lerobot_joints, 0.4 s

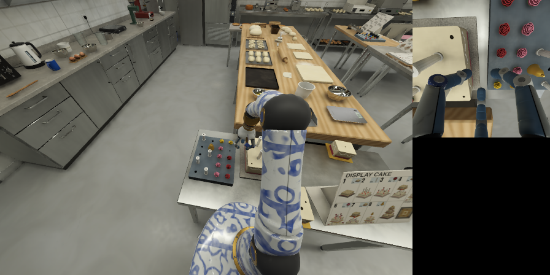R joints -13 34 -9 98 7 48 -59, 540 50 155, 0 0 -100, 51 86 0, 40, tips 0 -28 147, 25 14 147, -24 14 147. Torso joints 580. Base. Camera 16 165 800, 64 12 -76, 18 -98 0
{"j1.pos": -12.9, "j2.pos": 34.5, "j3.pos": -9.2, "j4.pos": 98.3, "j5.pos": 6.9, "j6.pos": 47.9, "j7.pos": -59.0, "grip.pos": 28, "thumb_x.pos": 0.0, "thumb_y.pos": -28.2, "thumb_z.pos": 146.8, "index_x.pos": 24.5, "index_y.pos": 14.1, "index_z.pos": 146.8, "middle_x.pos": -24.3, "middle_y.pos": 14.2, "middle_z.pos": 146.9, "t1.pos": 579.6, "forward.pos": 0.0, "left.pos": 0.0, "turn_left.pos": 0.0}

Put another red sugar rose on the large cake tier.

{"j1.pos": -18.0, "j2.pos": 39.0, "j3.pos": -6.5, "j4.pos": 103.3, "j5.pos": 6.8, "j6.pos": 38.3, "j7.pos": -56.2, "grip.pos": 28, "thumb_x.pos": 0.0, "thumb_y.pos": -28.0, "thumb_z.pos": 146.8, "index_x.pos": 24.5, "index_y.pos": 14.0, "index_z.pos": 146.8, "middle_x.pos": -24.3, "middle_y.pos": 14.1, "middle_z.pos": 146.9, "t1.pos": 579.6, "forward.pos": 0.1, "left.pos": 0.1, "turn_left.pos": 0.0}
